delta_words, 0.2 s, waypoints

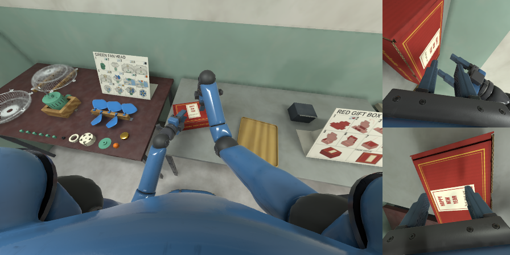R 60 586 550, -5 97 23, 12 23 -96, 70. L -43 579 456, 43 23 87, -2 -97 26, 34. Base. Camera 729, 0 84 54, 100 0 0

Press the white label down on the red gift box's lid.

R right 51 up 35 away 1 tipaway 12 cw 5 tipleft 2 L left 34 up 34 away 11 tipaway 4 ccw 5 tipleft 4 open 36 B500500500
